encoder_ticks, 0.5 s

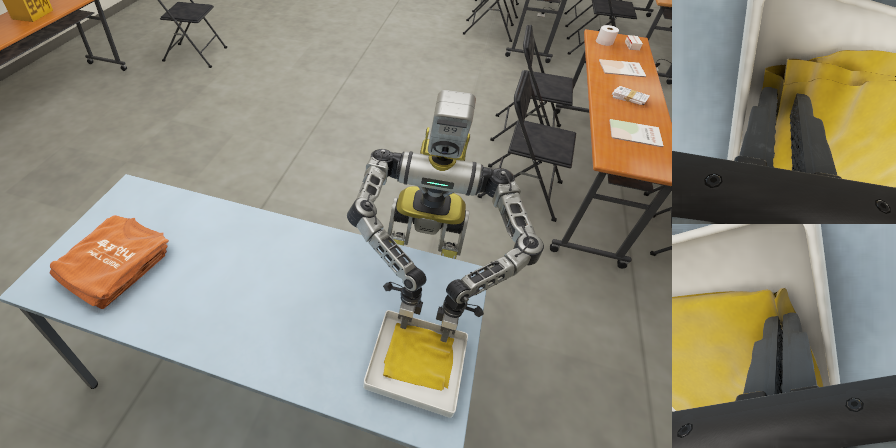R joints 93 6 -112 65 -89 67 154, 562 -21 32, 21 -2 -98, -98 7 -21, 2. L joints 84 25 -94 73 77 -73 -43, 572 121 33, 21 -2 -98, 97 -7 21, 12. Torso joints 357. Base. Camera 1451 -42 1430, -67 -17 -72, -26 97 1
3110,2118,776,2784,1036,2805,3802,2,3000,2327,977,2884,2927,1214,1563,12,357,0,0,2048

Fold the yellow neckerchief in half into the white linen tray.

3125,2116,791,2765,1052,2827,3778,19,3018,2316,990,2862,2940,1191,1546,19,357,0,0,2048
